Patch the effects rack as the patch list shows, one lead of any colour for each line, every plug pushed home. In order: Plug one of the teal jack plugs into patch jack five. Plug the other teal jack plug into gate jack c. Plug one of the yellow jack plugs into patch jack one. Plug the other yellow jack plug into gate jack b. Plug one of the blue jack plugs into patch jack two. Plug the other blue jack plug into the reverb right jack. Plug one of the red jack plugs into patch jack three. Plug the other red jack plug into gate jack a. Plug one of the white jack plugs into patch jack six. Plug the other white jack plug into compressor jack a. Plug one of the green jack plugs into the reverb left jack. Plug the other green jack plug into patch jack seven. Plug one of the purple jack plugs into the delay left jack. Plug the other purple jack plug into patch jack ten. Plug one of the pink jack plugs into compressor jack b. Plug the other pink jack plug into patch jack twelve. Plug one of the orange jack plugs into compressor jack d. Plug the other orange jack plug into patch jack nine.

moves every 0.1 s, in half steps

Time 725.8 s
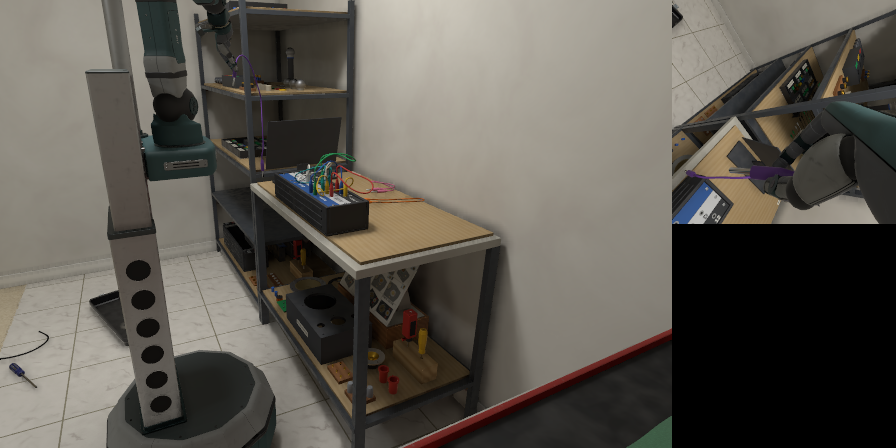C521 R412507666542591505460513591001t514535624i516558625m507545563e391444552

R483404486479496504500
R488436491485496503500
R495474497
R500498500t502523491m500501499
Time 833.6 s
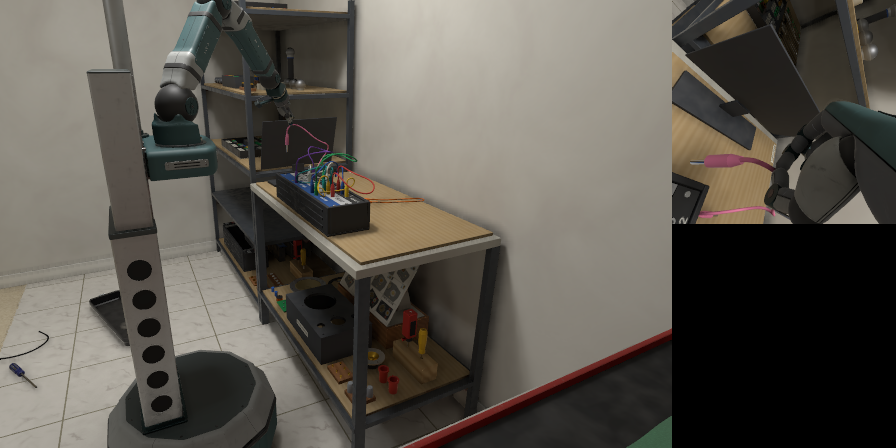C521 R457563701545589508489496599000t518537607i519550608m507545563e413459607

R423546451501486494500
R427554449499486494500
R433558451499486494500
R439564452499486494500
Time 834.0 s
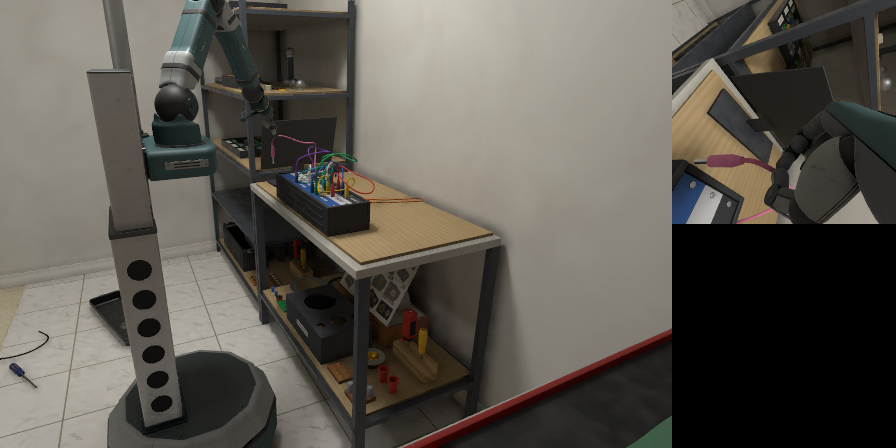C521 R443573691547587514479496598000t518537607i519550608m507545563e409457606

R443570453501486494500
R448574456502486492500
R455580460502486492500
R468584469502488492500
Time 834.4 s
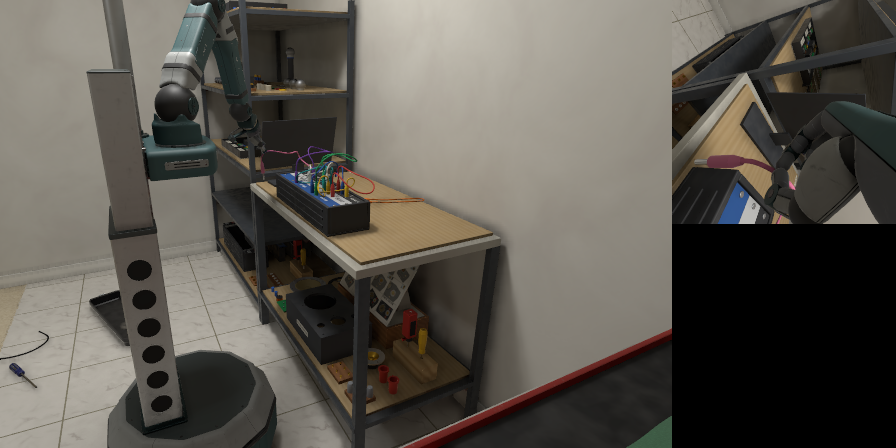C521 R432588682551584520469496595000t518537607i519550608m507545563e408461612

R481588475502492492500
R491590484502494492500
R498588489504494493500
R501584494504496493500
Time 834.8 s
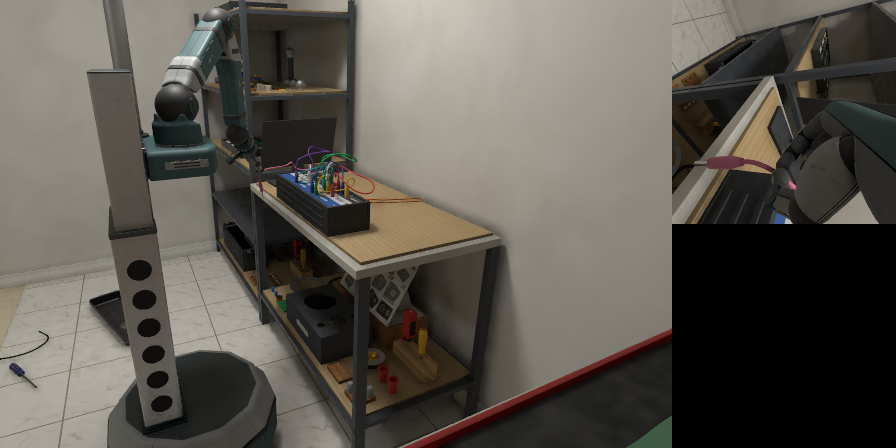C521 R430604679553581523464497593000t518537607i519550608m507545563e411475626

R505580495501496494500
R508576500501498494500
R512570503503498495500
R513564505
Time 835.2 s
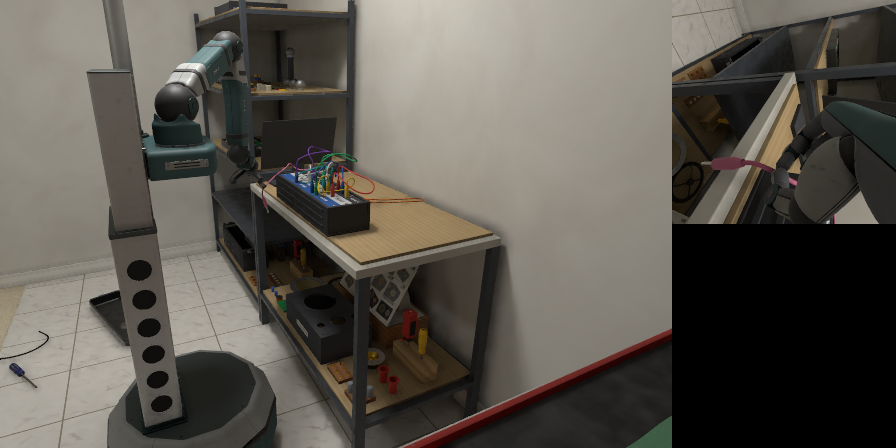C521 R432622679557578526462497592000t518537607i519550608m507545563e415491635

R513554507501500496500
R509534504501500496500
hold
hold
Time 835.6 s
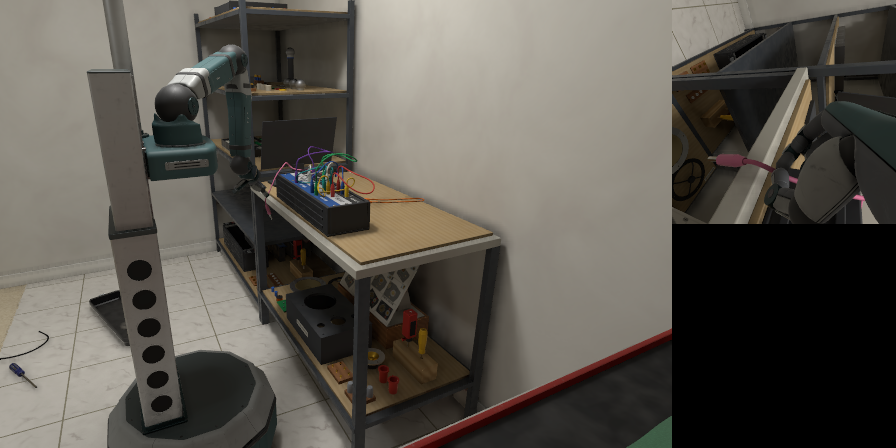C521 R434629679559577527462497592000t518537607i519550608m507545563e417499639

hold
R500498500500500500500
hold
R500498502
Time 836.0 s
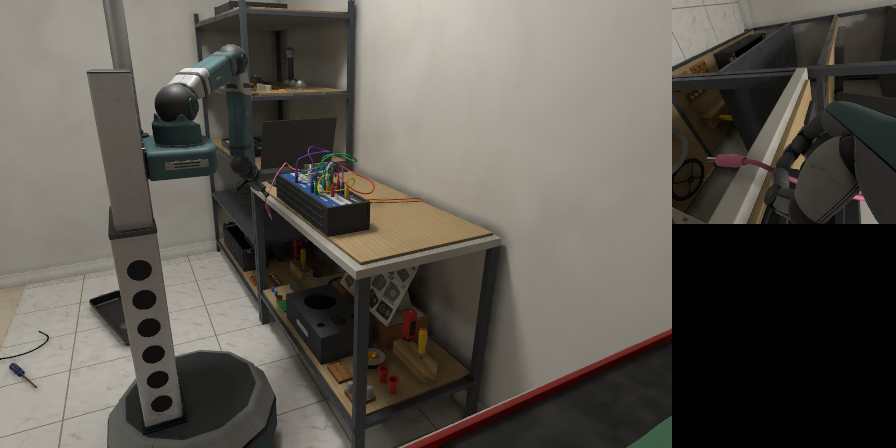C521 R434629679559576527462497592000t518537607i519550608m507545563e417499638

hold
hold
hold
R511500488500504500500
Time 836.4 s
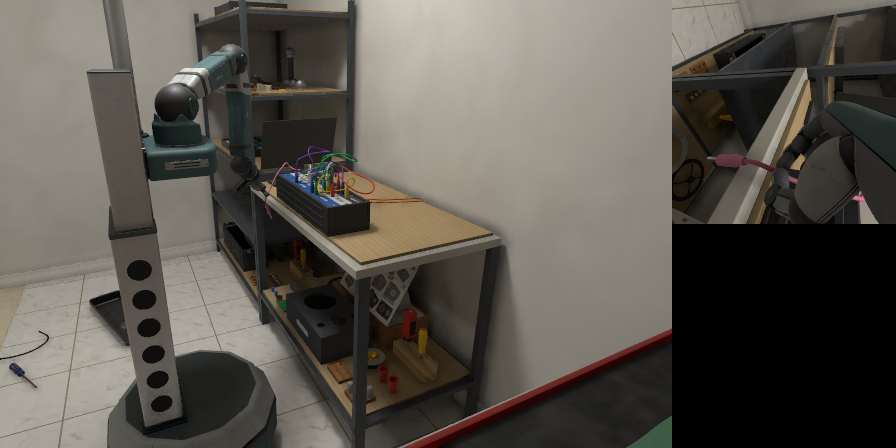C521 R434629680559576527462497592000t518537607i519550608m507545563e417499638

R521502478500506500500
R527504471500508500500
R526506473500508500500
R516504481t500505497i501497497m500500502
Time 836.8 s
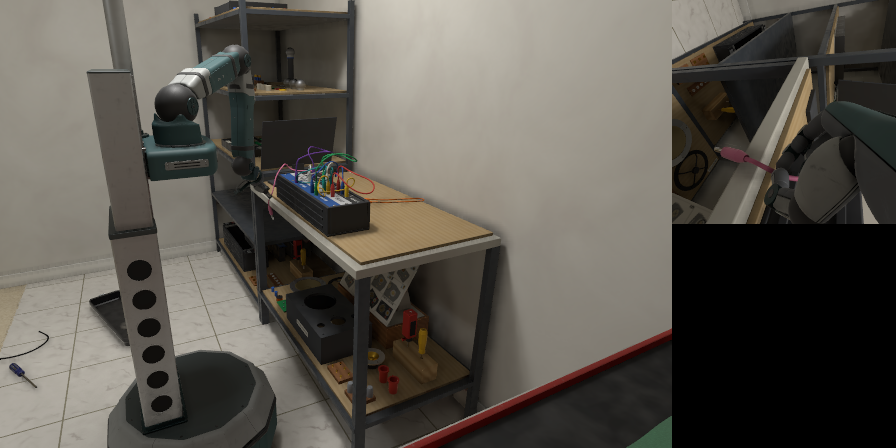C521 R438630675560577524466497594000t518537607i519550608m507545563e420499637

Rt500498499i499507499m500499503
Rt499493501i498514499m499499509
R502500500t500491500i498514500
Rt500493500m500500503
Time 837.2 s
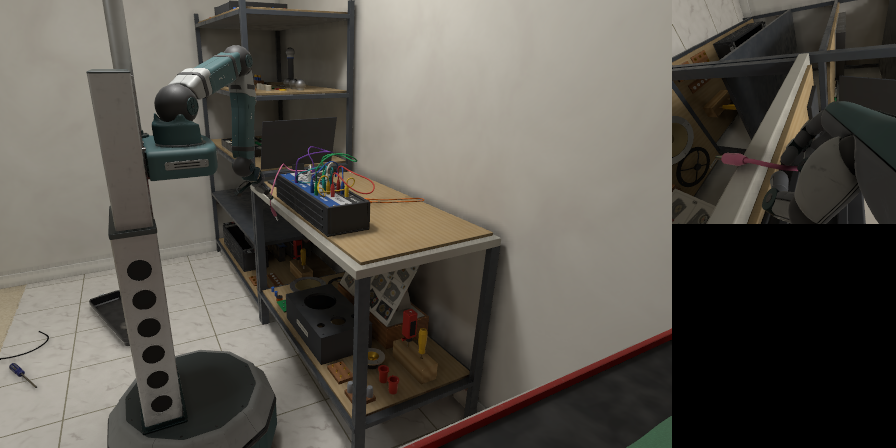C521 R439630674560577523467497594003t517533607i518559607m506544569e421500637

Rm500500502
Rm500500502
R498498500m500499503
R489486496500498500500i500499500m500500502
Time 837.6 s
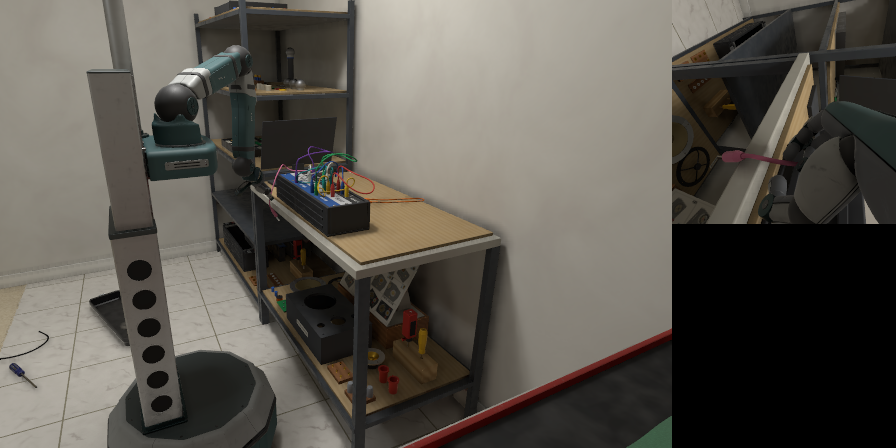C521 R439630674560577523467497594011t518529606i517566608m506544573e421500637

R477474491500496500500
R468476485503496503500
R463492480505498505500
R466516478507502508500
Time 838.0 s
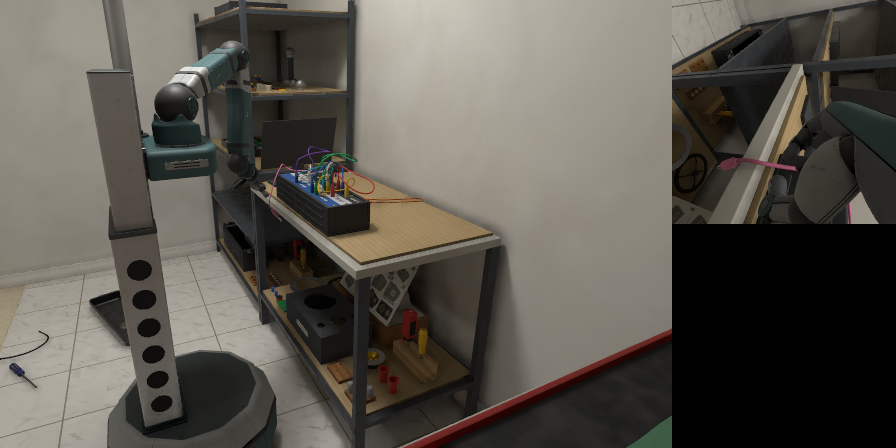C521 R434626671558577526465495594011t518529606i518565608m506544574e418496637

R470534479508504510500
R472544478510504510500
R474542478510504508500
R483528486507502506500
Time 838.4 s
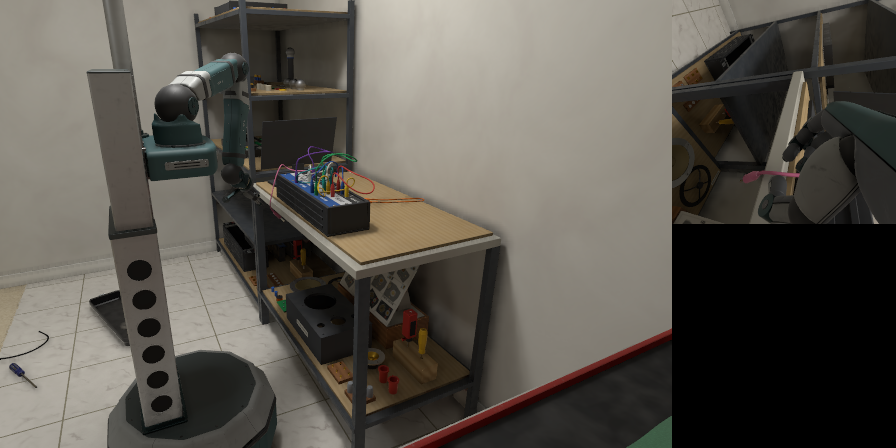C521 R428634667554579530468486594011t518529606i518565608m506544574e417507641

hold
hold
hold
hold
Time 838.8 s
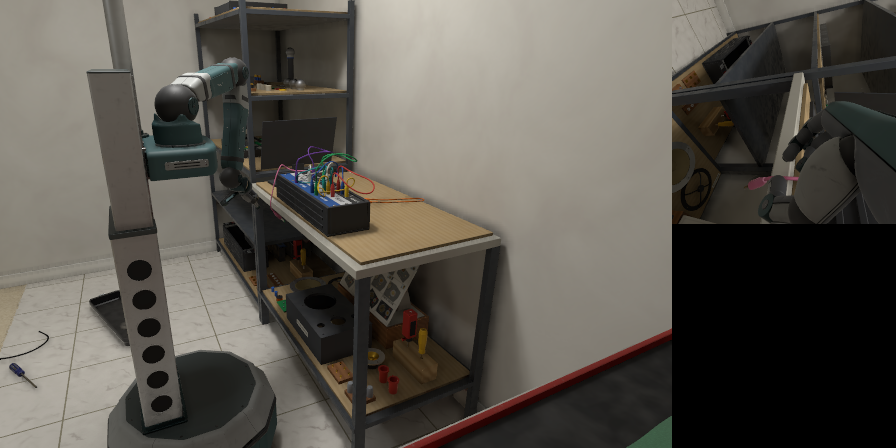C521 R427635666553579530469485594011t518529606i518565608m506544574e416509642

hold
Rt500500501i500501502
Rt500494509i498509511
Rt501479517i497524517
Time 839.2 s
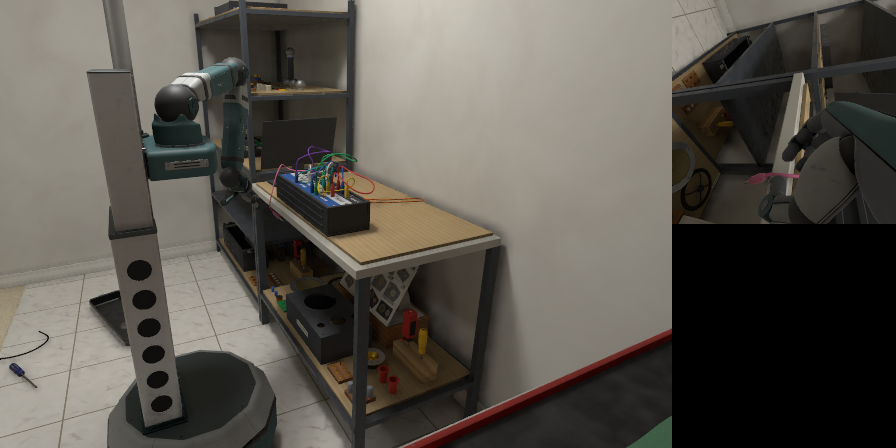C521 R427635666553579530469485594013t518528608i517567612m506544574e416509642

Rt501467516i498533513
Rt499467508i500527505
Ri501515500
Rt497490499i501508499
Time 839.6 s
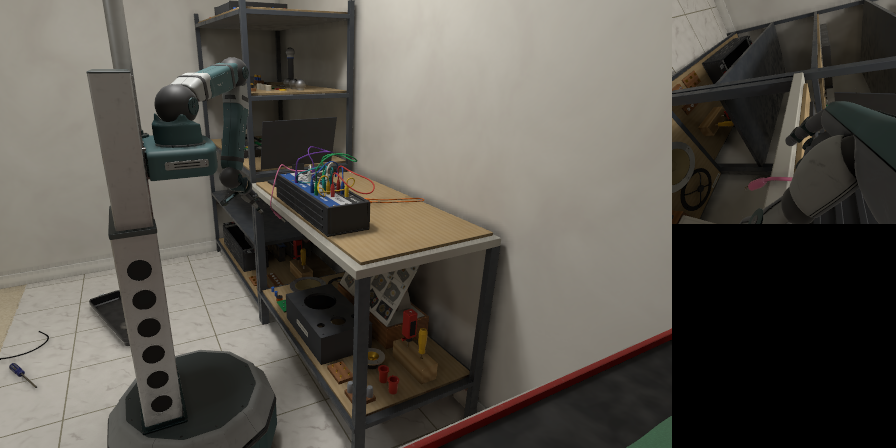C521 R427635666553579530469485594062t518495624i515600625m506544574e416509642

Rt497495499
Rt498498500
Rt499506501i499494501
Rt500512501i499489501
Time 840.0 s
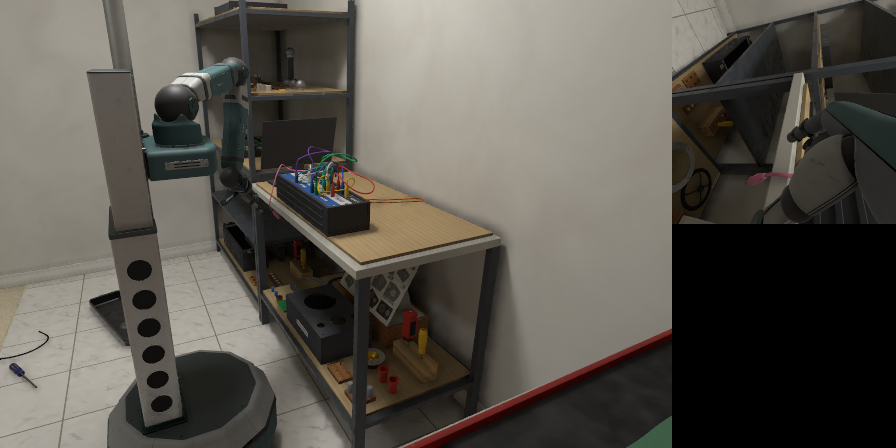C521 R427635666553579530469485594071t515488623i515604624m506544574e416509642

Rt500513501i499487501
Rt500511500i500487500
Rt500506499i500487500
Rt500504498i500487500
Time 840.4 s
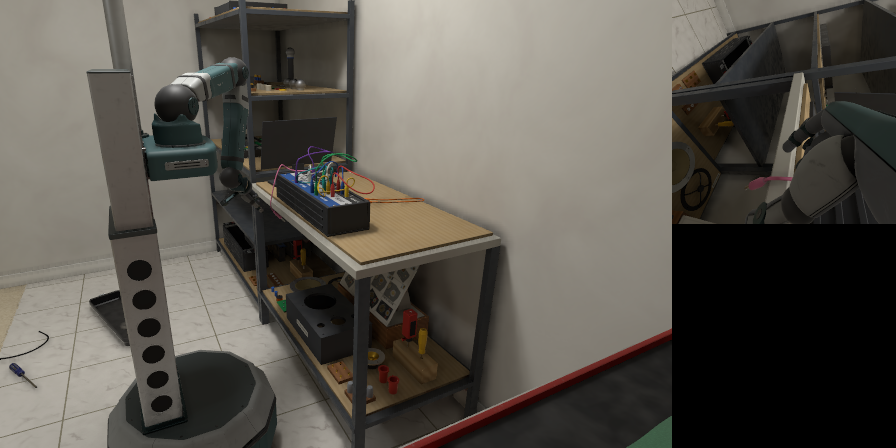C521 R427635666553579530469485594047t515503625i515587625m506544574e416509642

Rt500510500i500487500
Rt500512500i500488500
Rt500512500i500488500
Rt500510500i500495500
